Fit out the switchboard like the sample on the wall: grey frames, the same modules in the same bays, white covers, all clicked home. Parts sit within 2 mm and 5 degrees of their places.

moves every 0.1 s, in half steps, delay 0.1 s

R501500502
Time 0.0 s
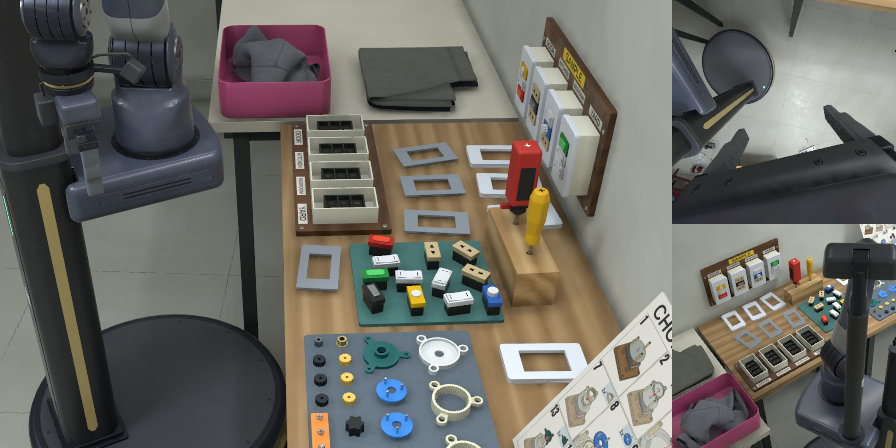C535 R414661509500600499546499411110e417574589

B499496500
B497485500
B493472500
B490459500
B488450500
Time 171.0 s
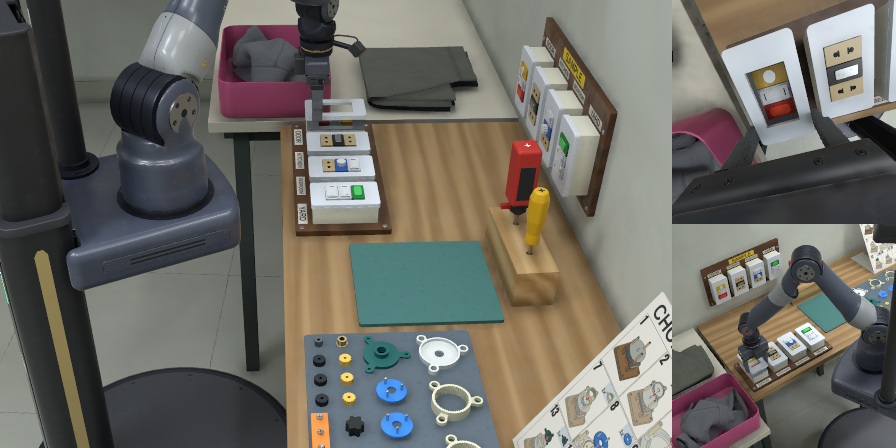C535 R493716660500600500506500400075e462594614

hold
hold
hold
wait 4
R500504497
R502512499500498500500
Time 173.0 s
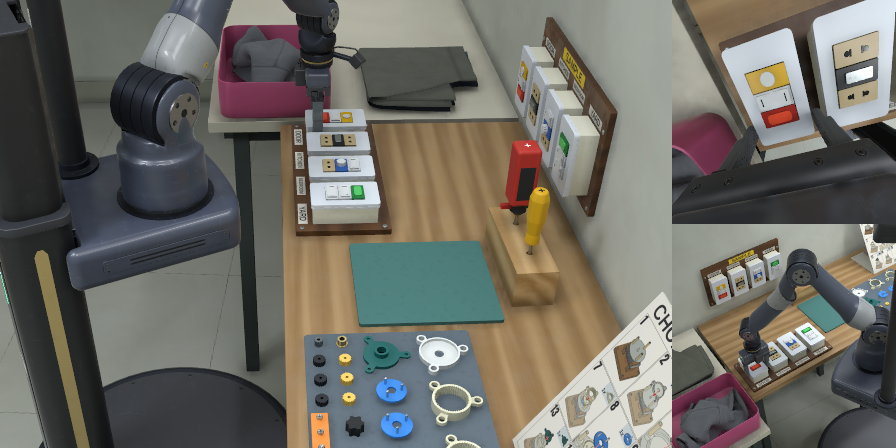C535 R493722660500600500506500400084e464597616

R541496500
R545498502501500502500
R534500501
R520498499
hold
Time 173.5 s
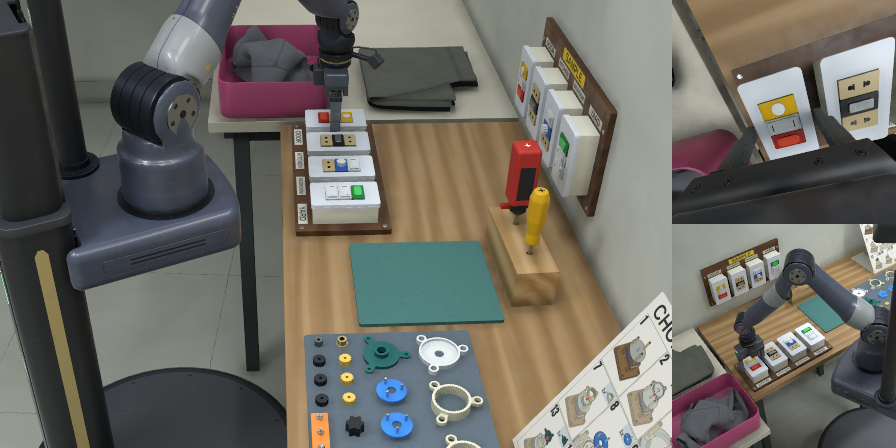C535 R503722661499600500506500400083e469599616

hold
R499500498500500500482
hold
hold
hold
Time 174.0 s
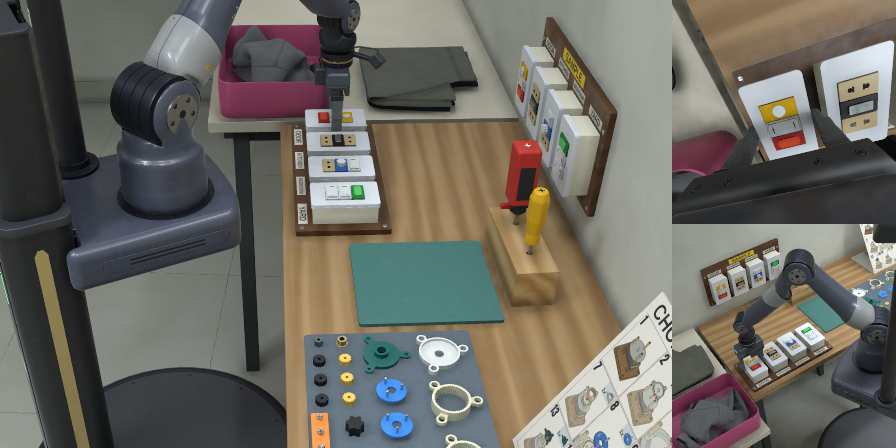C535 R503722661499600500506500400075e469600616

hold
R500504497
R500510497
R500514497
R500520497
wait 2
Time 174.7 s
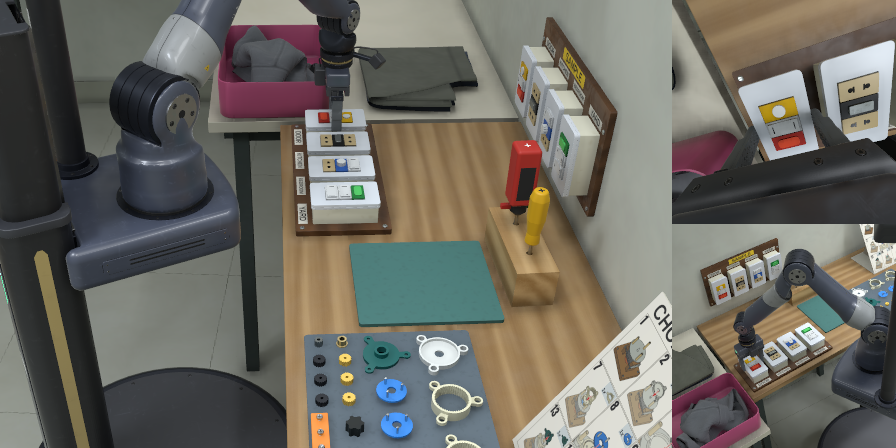C535 R503722661499600500506500400075e470600617

R502510499
R502502499502500499510
R502500499502500499508
hold
hold
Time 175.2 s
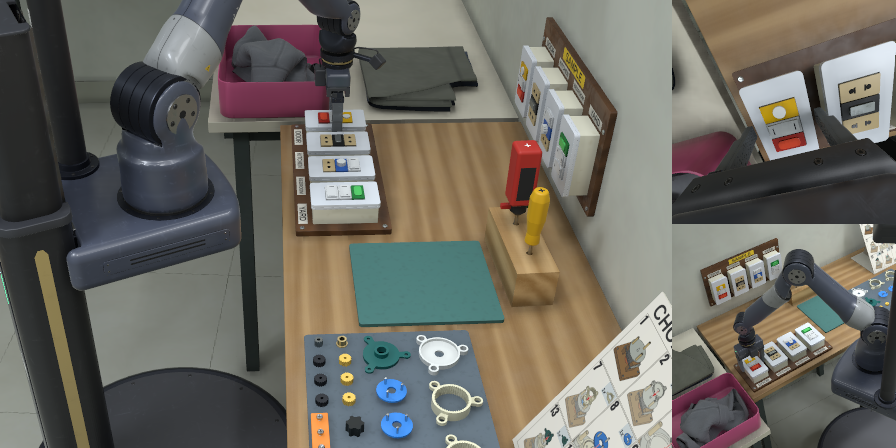C535 R503722661500600500506500400083e469600616

R497494497
R499474498
R495450497
R479422486
R461408477
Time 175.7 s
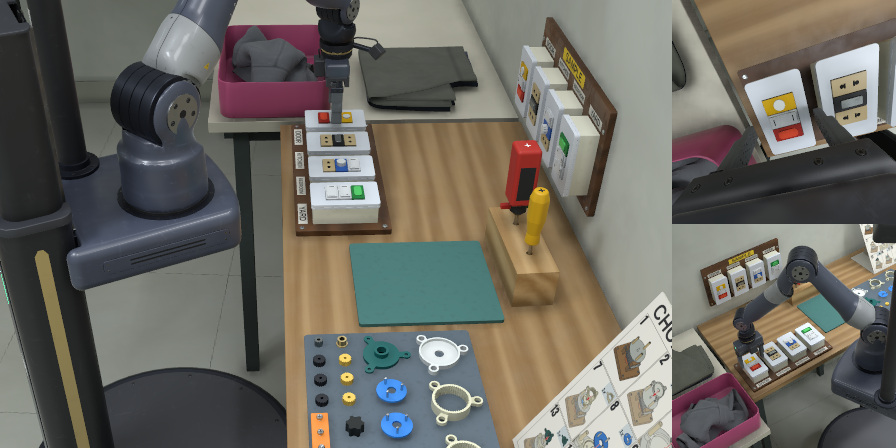C535 R503717661500600500506500400083e468597614

R458416477
R467438481
R484468490
R496490495
hold
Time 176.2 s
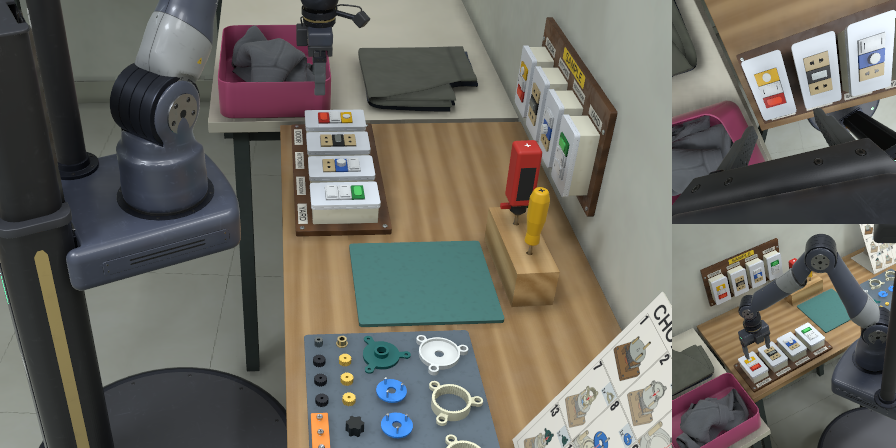C535 R494698656500600500506500400083e457585603

hold
hold
hold
hold
hold
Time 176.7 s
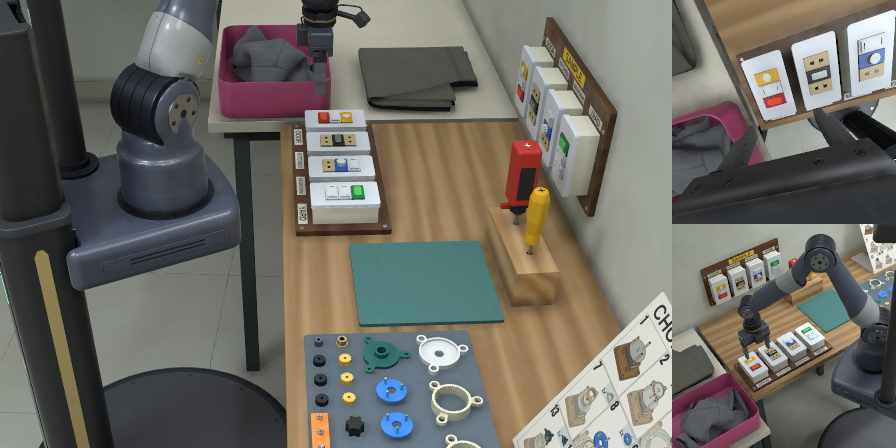C535 R494698656500600500506500400083e457585603

hold
hold
hold
hold
hold
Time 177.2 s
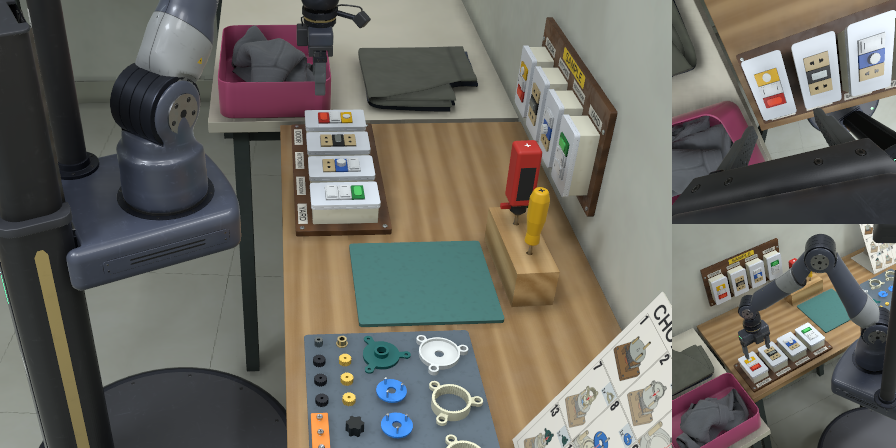C535 R494698656500600500506500400083e457585603

done
